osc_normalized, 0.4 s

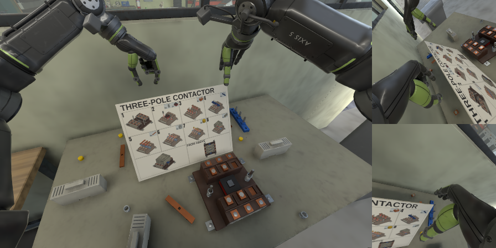R 580 -81 325, 0 0 -100, 100 0 0, 96, tips 15 -12 123, 21 106 124, 4 106 125, -13 107 122, -28 104 102. L 529 178 313, -4 1 -100, -36 93 2, 22, tips 15 -21 125, 15 -73 126, 7 -43 74, -10 -40 66, -22 -39 60. Base. Camera 106 8 535, 71 7 -70, 9 -100 0

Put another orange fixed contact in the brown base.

[0.000, 0.002, 0.000, 0.000, 0.000, 0.000, -1.00, 0.000, 0.000, 0.000, 0.000, 0.000, 0.000, 0.000, 0.000, 0.000, 0.000, 0.000, 0.000, 0.000, 0.000, 0.000, 0.262, 0.415, -0.231, -0.008, -0.066, 0.057, 0.55, 0.000, 0.000, 0.000, 0.000, 0.000, 0.000, 0.000, 0.000, 0.000, 0.000, 0.000, 0.000, 0.000, 0.000, 0.000, 0.000, 0.000, 0.000]
